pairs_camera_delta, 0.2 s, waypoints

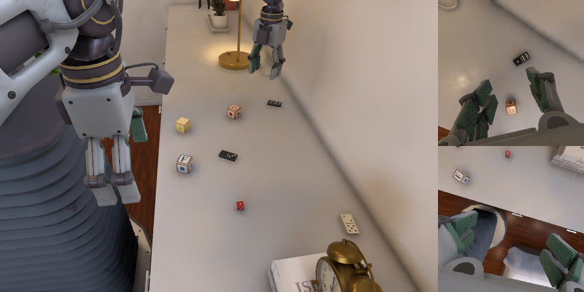R -136 32 405, 2 75 66, 12 65 -75, 112. L 145 -242 871, -1 76 65, 80 39 -45, 64. Camera 510, 0 -76 -65

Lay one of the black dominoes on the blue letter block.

R: position x=-4 y=+5 z=-5 rotation rx=-0.1 ry=-0.3 rz=+0.4 | L: position x=+31 y=+36 z=+22 rotation rx=-0.1 ry=-8.1 rz=-8.2
